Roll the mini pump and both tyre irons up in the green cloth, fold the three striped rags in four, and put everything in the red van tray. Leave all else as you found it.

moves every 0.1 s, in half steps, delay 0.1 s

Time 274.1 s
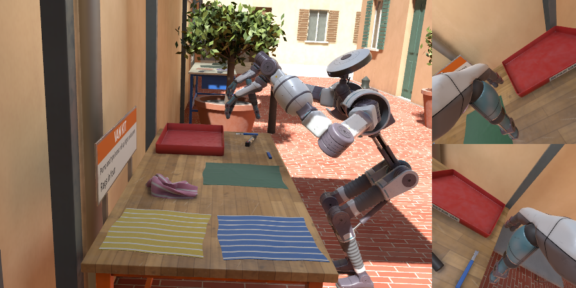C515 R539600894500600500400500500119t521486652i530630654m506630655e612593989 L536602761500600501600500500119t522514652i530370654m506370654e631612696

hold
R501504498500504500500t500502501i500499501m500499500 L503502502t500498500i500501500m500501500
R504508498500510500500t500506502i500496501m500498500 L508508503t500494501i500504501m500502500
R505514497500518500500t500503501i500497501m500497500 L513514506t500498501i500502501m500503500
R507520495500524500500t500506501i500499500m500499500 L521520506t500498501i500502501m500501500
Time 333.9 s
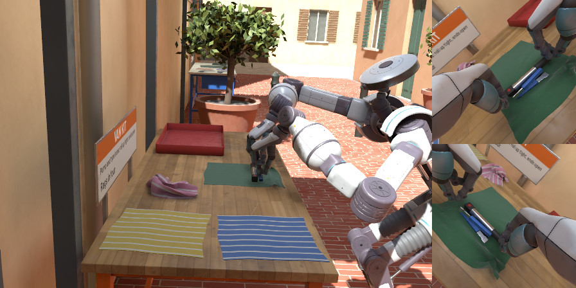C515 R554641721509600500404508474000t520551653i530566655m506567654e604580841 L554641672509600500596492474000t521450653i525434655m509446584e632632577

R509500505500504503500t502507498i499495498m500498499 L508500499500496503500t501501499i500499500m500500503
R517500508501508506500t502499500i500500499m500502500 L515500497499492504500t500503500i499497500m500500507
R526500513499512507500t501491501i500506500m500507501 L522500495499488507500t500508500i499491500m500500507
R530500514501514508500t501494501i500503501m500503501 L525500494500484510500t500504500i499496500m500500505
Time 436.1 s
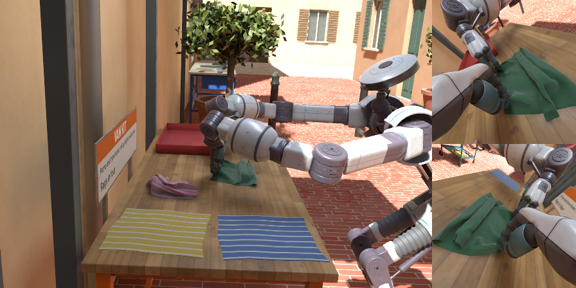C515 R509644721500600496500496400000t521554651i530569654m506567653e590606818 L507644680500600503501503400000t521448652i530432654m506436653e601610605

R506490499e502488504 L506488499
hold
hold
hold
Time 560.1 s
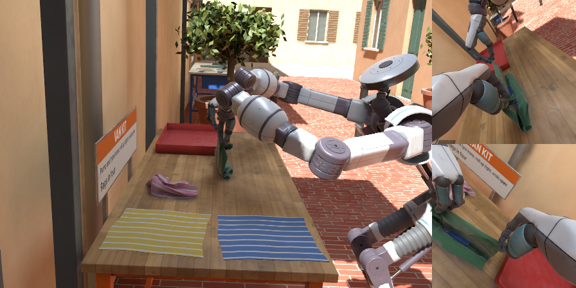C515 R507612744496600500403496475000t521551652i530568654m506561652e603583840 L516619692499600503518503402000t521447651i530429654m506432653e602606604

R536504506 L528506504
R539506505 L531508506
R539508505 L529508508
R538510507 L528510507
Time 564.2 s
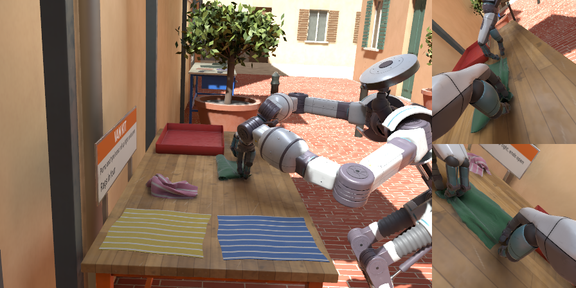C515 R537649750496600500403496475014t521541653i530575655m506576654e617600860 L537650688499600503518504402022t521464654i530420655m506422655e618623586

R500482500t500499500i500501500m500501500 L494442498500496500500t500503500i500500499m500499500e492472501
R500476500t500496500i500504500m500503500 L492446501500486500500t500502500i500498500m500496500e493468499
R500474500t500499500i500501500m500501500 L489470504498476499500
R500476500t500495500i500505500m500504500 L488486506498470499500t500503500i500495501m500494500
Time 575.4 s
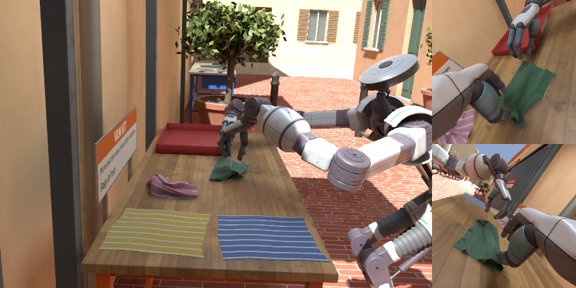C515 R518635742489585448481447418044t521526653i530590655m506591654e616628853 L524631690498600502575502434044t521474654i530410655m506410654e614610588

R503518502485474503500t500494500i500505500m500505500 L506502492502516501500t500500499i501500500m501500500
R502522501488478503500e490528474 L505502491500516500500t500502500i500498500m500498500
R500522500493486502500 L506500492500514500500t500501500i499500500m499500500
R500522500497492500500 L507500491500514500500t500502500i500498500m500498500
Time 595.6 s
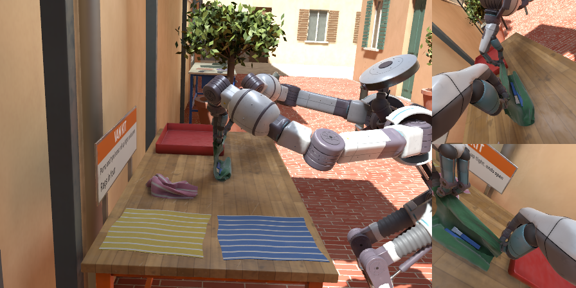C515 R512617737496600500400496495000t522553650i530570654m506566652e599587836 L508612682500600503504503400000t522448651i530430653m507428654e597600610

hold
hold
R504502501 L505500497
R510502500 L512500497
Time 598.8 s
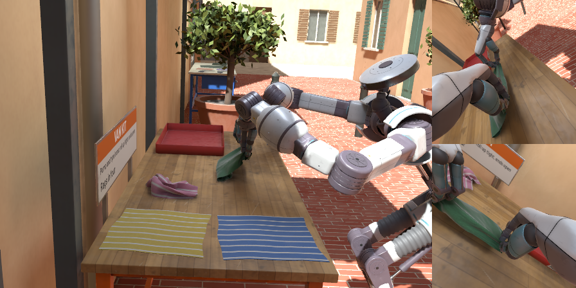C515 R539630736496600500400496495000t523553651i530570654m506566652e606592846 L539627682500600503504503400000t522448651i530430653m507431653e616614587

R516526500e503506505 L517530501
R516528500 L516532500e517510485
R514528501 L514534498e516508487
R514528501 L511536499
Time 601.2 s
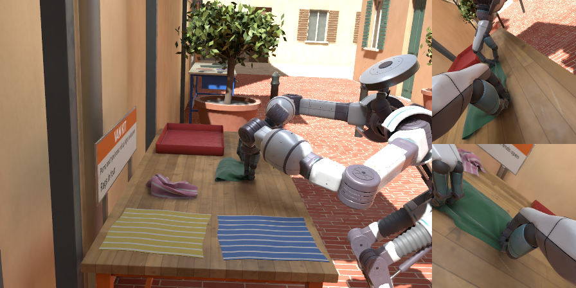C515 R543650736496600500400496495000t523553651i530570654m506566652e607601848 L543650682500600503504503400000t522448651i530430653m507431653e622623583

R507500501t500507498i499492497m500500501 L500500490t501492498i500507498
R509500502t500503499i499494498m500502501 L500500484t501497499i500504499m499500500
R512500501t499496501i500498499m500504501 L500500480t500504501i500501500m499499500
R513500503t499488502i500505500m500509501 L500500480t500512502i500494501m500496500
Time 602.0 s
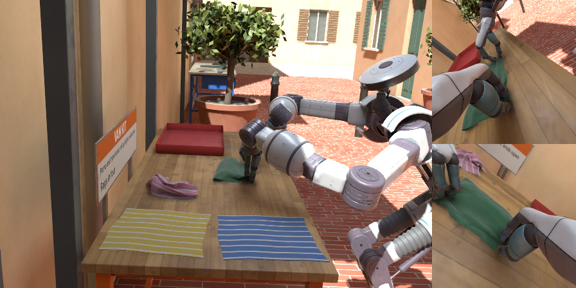C515 R548650736496600500400496495014t521541653i530575655m506575655e608602849 L543650676500600503504503400014t521459653i530425654m506424654e625623580

R506502499t500497500i500501500m500501500 L499500492t500506501i500498500m500499500
R506502499t500494500i500504500m500504500 L499496494t500509501i500495500m500496500
R504500501i500502500m500502500 L499490494t500505500i500499500m500499500
R504500501t500492500i500505500m500505500 L498476496t500503500i500496500m500496500
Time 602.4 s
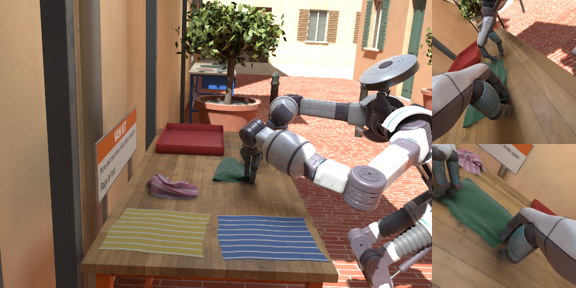C515 R549650736496600500400496495022t521536653i530579655m506579654e608602850 L543649674500600503504503400026t521467654i530421655m506420655e625622580

Rt500495500i500502500m500502500 L497464498t500498500i500499500m500499500
R500496500t501493500i500504500m500504500 L496466499500494500500t500501500i500495500m500496500e496478499
R500490500t500498500i500502500 L494476501500486500500t500499500i500498500m500499500
R500482500t500498500i500505500m500505500 L492482501500478500500t500504500i500496500m500496500
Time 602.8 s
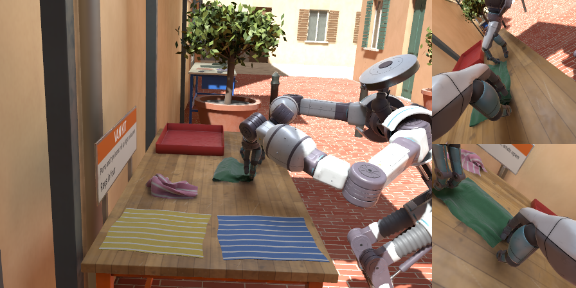C515 R549649736496600500400496495033t522529653i530583655m505583654e608601850 L542643674500600503509503400030t521467654i530417655m506417655e625619579

R500478500t500501500i500503500m500503500 L489486501500472500500t500501500i500499500m500499500
R500476500t500497500i500505500m500505500e500482500 L486486502500470500500t500504500i500497500m500496500
R500478500t500499500i500502500m500502500e500482500 L484486500497470500500t500500499i500499500m500499500
R498480499t500496500i500504500m500504500e500488503 L483486502497470500500t500504500i500496500m500496500
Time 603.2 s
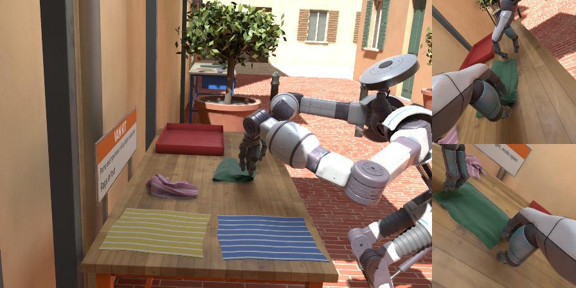C515 R549644736496600500400496495040t521528653i530588655m505588654e608598850 L539640674500600502531502405035t521470653i530414655m506414655e626616578

R497482500t500499500i500502500m500501500 L482490504500470500500t500501500i500499500m500499500
R492484501t500495500i500504500m500504500 L479492504500470500500t500504500i500497500m500496500
R484486500500500497500t500498500i500501500m500501500 L478492503499470502500t500501500i500499500m500499500
R479488501t500496500i500504500m500504500 L476492504499470502500t500504500i500496500m500496500
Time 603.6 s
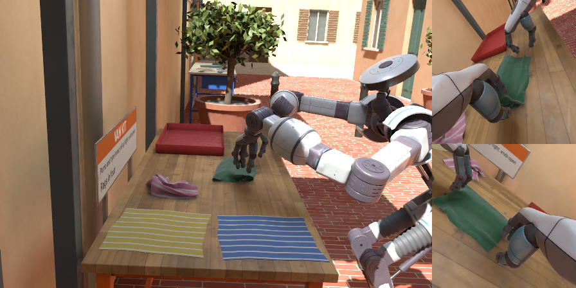C515 R547641736497600500400497495046t521524653i530591655m505591655e608596849 L534637675500600501552501414041t521473653i530411655m506411655e626615578

R473488502t500499500i500501500m500501500 L476494504500470500500t500501500i500499500m500499500
R469488501t500496500i500504500m500504500 L478494503500470500500t500504500i500496500m500496500
R466488501501498498500t500499500i500501500m500501500 L478496503499470502500t500501500i500499500m500499500e496486502
R463488502t500496500i500504500m500504500 L478498503499470502500t500504500i500496500m500497500
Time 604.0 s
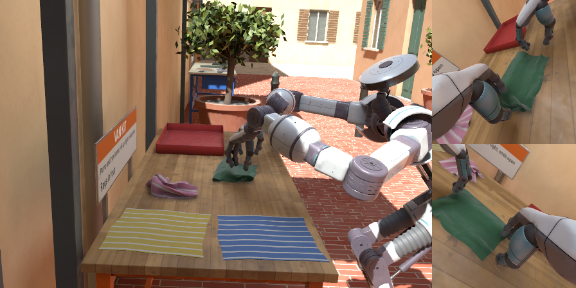C515 R541638737499600500400499494052t521522653i530595655m505595655e606596847 L529636676500600501570501429047t521476653i530408655m505408655e624613579

R463490502498500499500t500499500i500501500m500501500 L480498502499470502500t501507500i500494500m500494500
R465494503t500496500i500504500m500504500e493492489 L480502502499470502500t501510500i500491500m500491500
R465496503500500500500 L479500504499470502500t500509500i500492500m500491500
R468496502 L480500502500470500500
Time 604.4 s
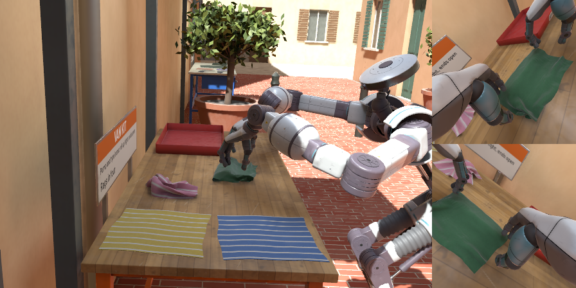C515 R533636737500600500400500494059t521518653i530598655m505598655e605594845 L525636676500600500585500447065t521485653i530399655m505399655e622612581

R470498502500502500500 L480502502500470500500
R470502502 L480504502499470502500
R469504504 L480504502499472502500e483490515
R470506502 L479506504500472500500
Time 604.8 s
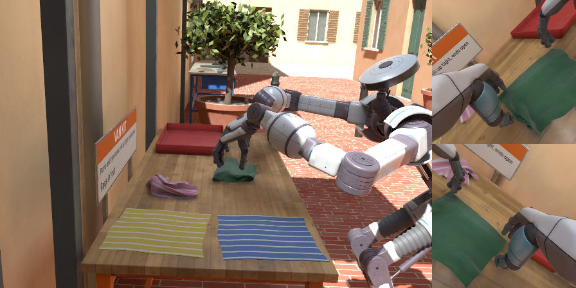C515 R526637738500600500400500495061t521518653i530599655m505599655e603595843 L520637677500600500594500467070t521487653i530397655m505396655e618611584

R472506503500502500500 L478506503500470500500
R472508503 L479508501499470502500
R472510503 L480508502499472502500
R478510503e497502495 L483508502499476502500
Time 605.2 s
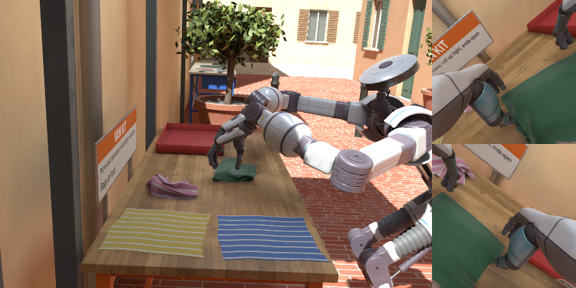C515 R520638739501600500400501496061t521518653i530599655m505599655e602596841 L516639677500600500599500489070t521487653i530397655m505396655e614611588

R484508500e498494496 L489506501499482502500
R492504501e500498500 L496502502
L500500500500498500500
hold
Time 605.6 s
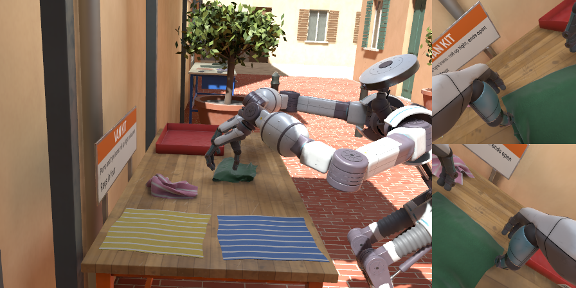C515 R518640739500600500400500496061t521518653i530599655m505599655e601596840 L514640677500600500600500497070t521487653i530397655m505396655e613611590

hold
L505498507501502506500
L512498517500502513500
L520498526500504520500
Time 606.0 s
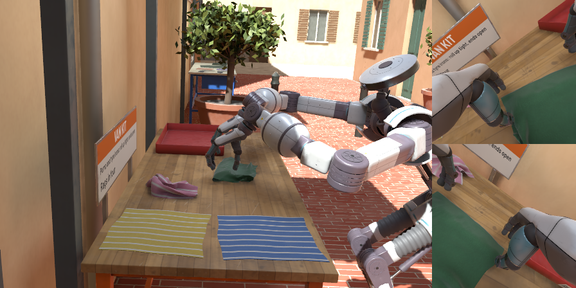C515 R518639739500600500400500496061t521518653i530599655m505599655e601596840 L515639679495600500600505497070t521487653i530397655m505396655e614612589

L525498533501504524500
L525498533502504527500
L522500527502504527500e519514482
L519502525503506528500e521514483
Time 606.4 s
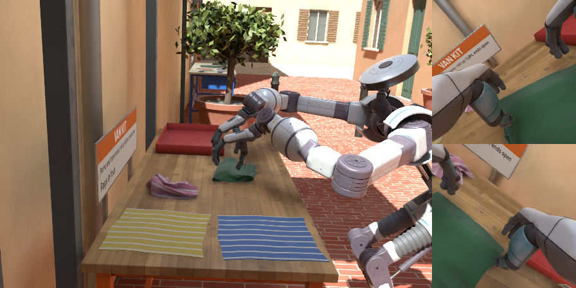C515 R518639739500600500400500496061t521518653i530599655m505599655e601596840 L519638686476597502597524494070t521487653i530397655m505396655e617615585

L517502521502506527500
L513504516501504521500
L509508515502502514500
L504512514
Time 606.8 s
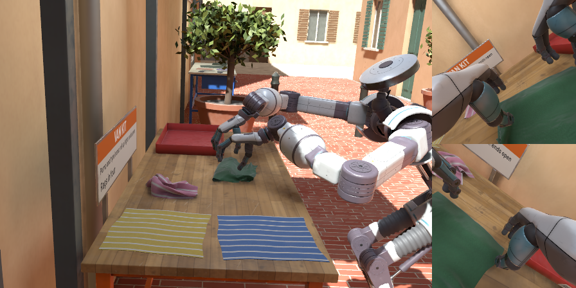C515 R518639739500600500400500496061t521518653i530599655m505599655e602596840 L522639690460592504591540491070t521487653i530397655m505396655e620619583

L503518510
L502524507500500500500
L502528507
L502524504
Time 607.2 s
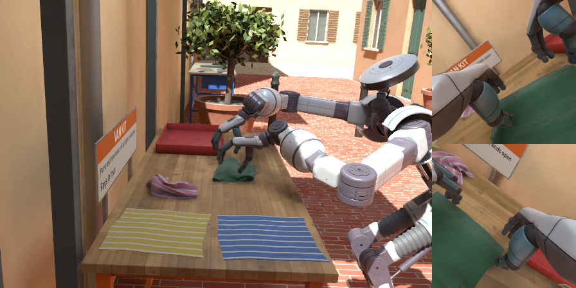C515 R518639739500600500400500496061t521518653i530599655m505599655e602596840 L522644692460591504591541491070t521487653i530397655m505396655e620623584

L500518503
L500510500
hold
hold
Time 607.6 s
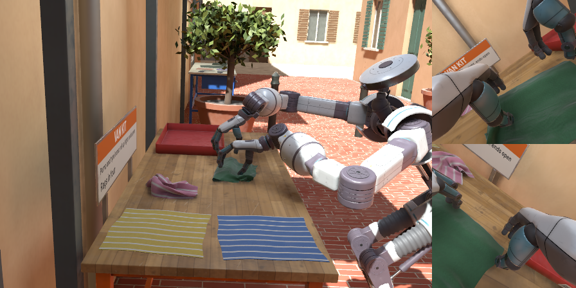C515 R518639739500600500400500496061t521518653i530599655m505599655e602596840 L522646692460591504591540491069t521487653i530397655m505396655e621624584

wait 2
L501500498t500501500
L506500499
L511500499t500502500e505494494
L516500500e506494492
L516500500e506498492
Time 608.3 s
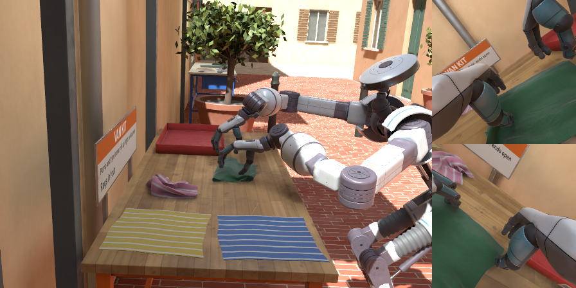C515 R518639739500600500400500496061t521518653i530599655m505599655e602596840 L524646692460591504591541491070t521487653i530397655m505396655e622623583

L516502500t501500500
L517502501
L517502501
L514500498t500501500
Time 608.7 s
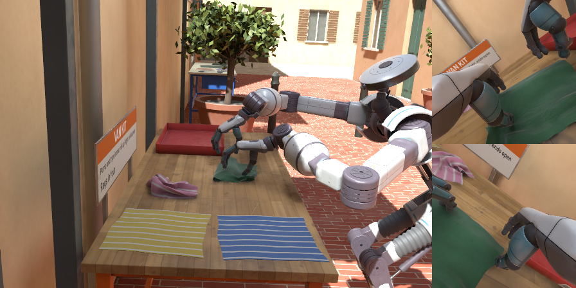C515 R518639739500600500400500496061t521518653i530599655m505599655e601596840 L528646692460591504591541491069t522486653i530397655m505396655e623623582

L508500499
hold
hold
Lt499501500
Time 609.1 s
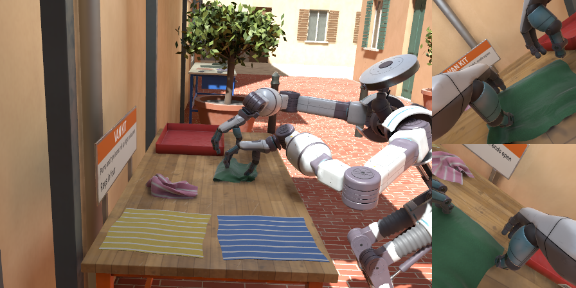C515 R518639739500600500400500496061t521518653i530599655m505599655e602596840 L529646691460591504591540491070t522487653i530397655m505396655e623623582

hold
L501502498
hold
L500504500
L500506500t499502500
hold
L503506500
L506506499t500503500
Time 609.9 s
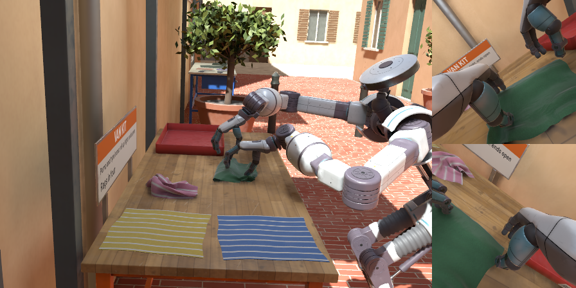C515 R518639739500600500400500496061t521518653i530599655m505599655e602596840 L530646691460592504591540491069t521486653i530397655m505396655e623624582

L508506499t500504500
L514504498t500506500
L518504499
L520504500t500507500
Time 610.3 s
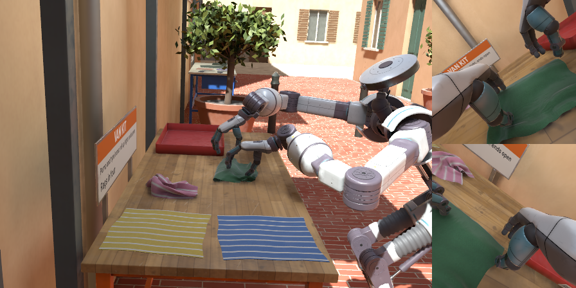C515 R518639739500600500400500496061t521518653i530599655m505599655e601596840 L532646691460591504591540491067t521485653i530397655m505396655e625624581

L517506501t500507500
L513506500t500507500
Lt500508500
L504506501
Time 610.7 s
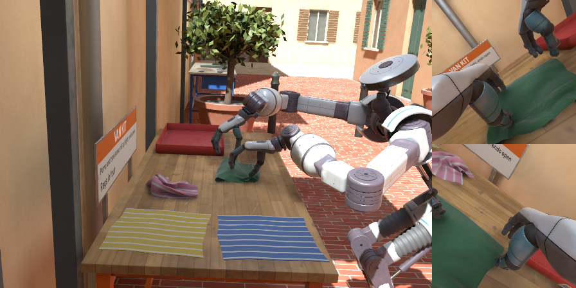C515 R518639739500600500400500496061t521518653i530599655m505599655e602596840 L535646691460591504591541491068t521485653i530397655m505396655e626624580

Lt500509500e501494498
hold
Lt500509500
Lt500508500
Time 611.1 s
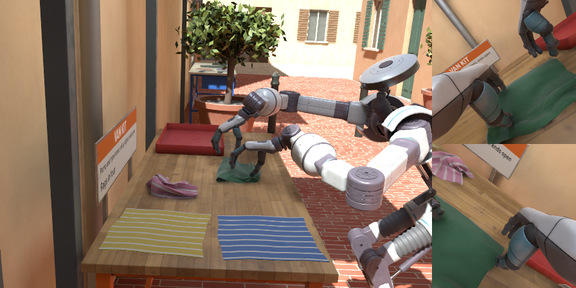C515 R518639739500600500400500496061t521518653i530599655m505599655e602596840 L535646691460591504591541491069t521486653i530397655m505396655e626623580

Lt500509500
L500506500
L500500500
L502490501
L502480501t500506500
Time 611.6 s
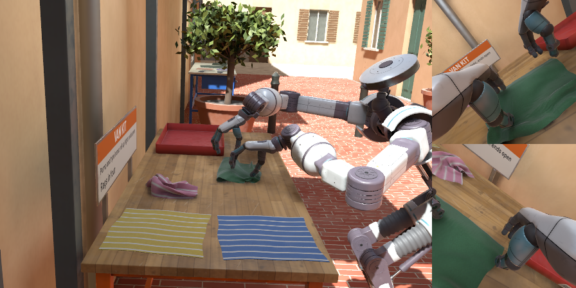C515 R518639739500600500400500496061t521518653i530599655m505599655e602596840 L535646691460592504591540491074t521491653i530397655m505396655e625623580

L496472499500500497500t500499500i500498500m500499500
L481472488498498486500t500495500
R500500500 L466474478497498475500i500498500m500498500
L452480467498496470500
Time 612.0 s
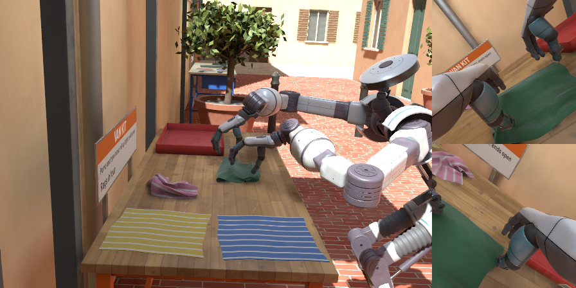C515 R518639739500600500400500496061t521518653i530599655m505599655e602596840 L533640689466594503594534492075t521491653i530396655m505396655e622618581

L443484460499496469500e475464516
L441490459499496469500e472466519
L444498461498496470500
L454506469497496478500
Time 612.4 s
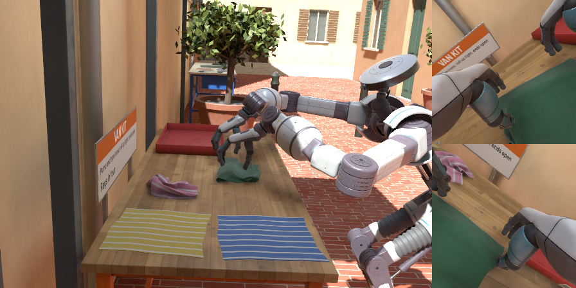C515 R518639739500600500400500496061t521518653i530599655m505599655e601596840 L522638681490599501599510494075t521490653i530395655m505394655e616612586

L467510477498498486500
L484506488499500492500
hold
hold
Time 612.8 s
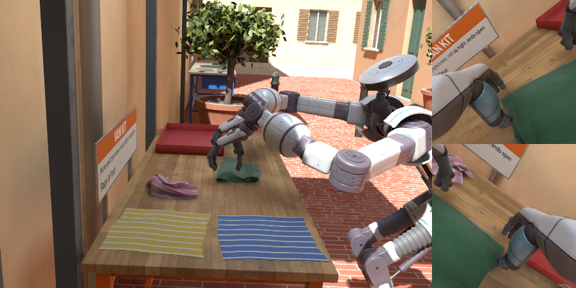C515 R518639739500600500400500496061t521518653i530599655m505599655e601596840 L516639677501600500600499495075t521490653i530395655m505394655e614611588

hold
hold
hold
L498502499
hold
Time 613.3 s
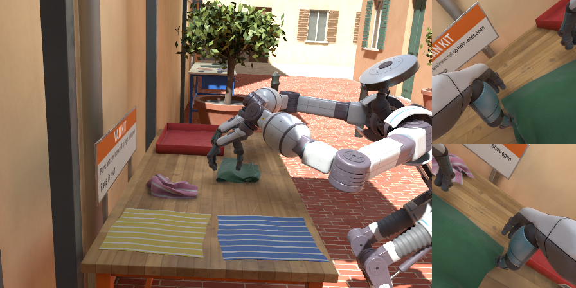C515 R518639739500600500400500496061t521518653i530599655m505599655e601596840 L516639677500600500600500495075t521490653i530395655m505394655e614611588

hold
hold
R506510499t501498501i500502500m501502500 L499510502t500502500i500497500m500498500
R511522499i500501500m501501500 L497520500t500501500i500498500
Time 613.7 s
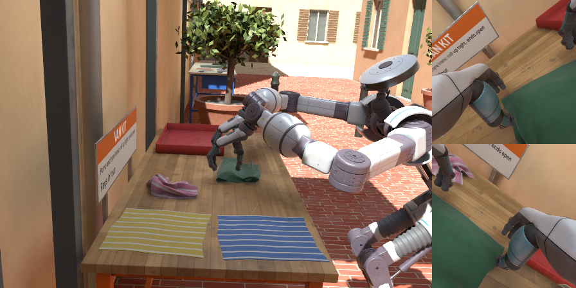C515 R518640739500600500400500496062t521517653i530599655m506600655e602596840 L516640677500600500600500495076t521490653i530394655m505394655e614612588

R514532498t500497500i500503500m500503500 L496528499t500505500i500495500m500495500
R511532499 L496530499
R506528499 L497530500
R503526500 L500528500
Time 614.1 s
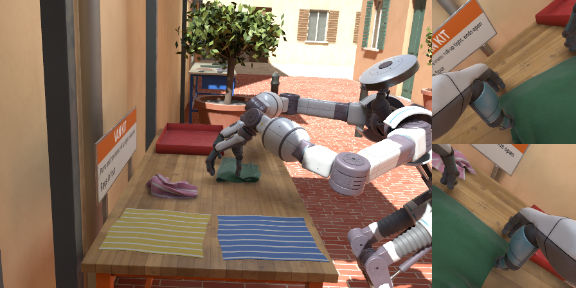C515 R520647738500600500400500496067t521514653i530602655m506602655e602600842 L515647677500600500600500495085t521494653i530390655m505389655e615615588

R500520500 L500522500e505504497
R498514499 L500518500e504502498
R500508500 L500512500e501500498
Le501504498
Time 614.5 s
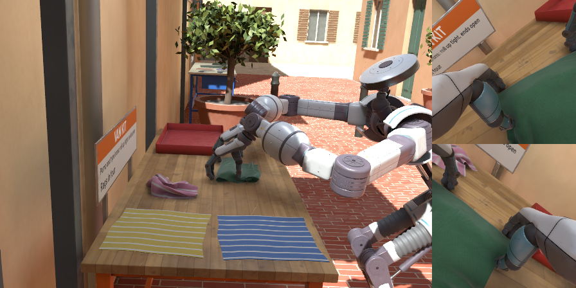C515 R521650738500600500400500496068t521514653i530602655m506602655e602602842 L515651677500600500600500495085t521495653i530389655m505389655e615615588

L500502500
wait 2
Lm501499500
Rt500502500 Lt500499500m501500500
Rt500506500i499497500m500498500 Lt500494500i499503500m500502500
Rt501511499i499494499m500496499 L500502500t501488500i499507500m500504499
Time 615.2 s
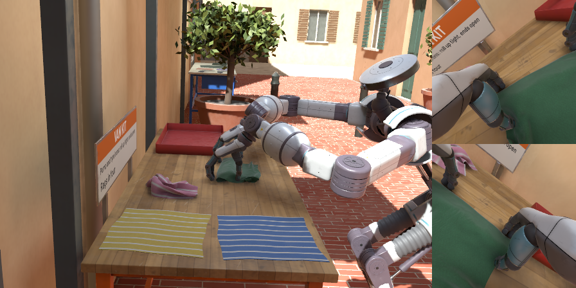C515 R521650739500600500400500496065t521516653i530602655m506602655e602602842 L515651677500600500600500495083t521493653i530390655m506389655e615616588

Rt501512499i500492499m500495499 Lt501483499i500511500m500506499
R498500499t501516498i500489499m500493499 Lt501482499i500512500m500508500
Rt500509499i500493500 Lt500490499m500507500
Rt500506500i500495500m500495500 Li500507499m500507500
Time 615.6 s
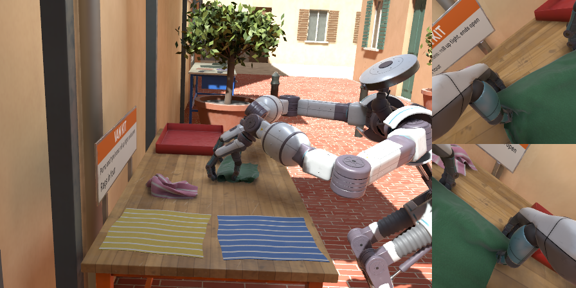C515 R520650738500600500400500496039t522532652i530590654m506595653e602602841 L515651677500600500600500495054t522474652i530402655m506398654e615616588

Rt500501500m500496500 Lt499505501i500501500
Rt500499500
R499502502t499495501i500501501m500499501 L502502501t500505500
Rt499492502i500504501m500501501 Lt500505500i500498500
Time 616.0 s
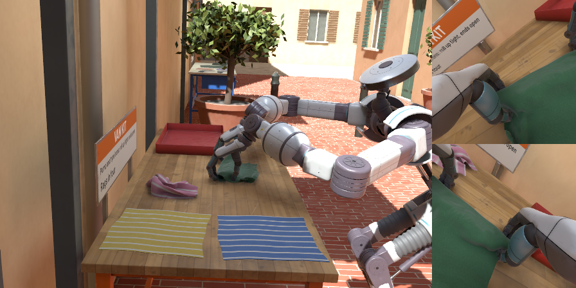C515 R520650738500600500400500496038t522532652i530589654m506591654e602602842 L516651677500600500600500495055t522478653i530404655m506402654e615616588

Rt499492501
Ri500504500m500501500 L500502500500500500500
Rt500496500i500503500m500501500 Li500498500
Rt500497500
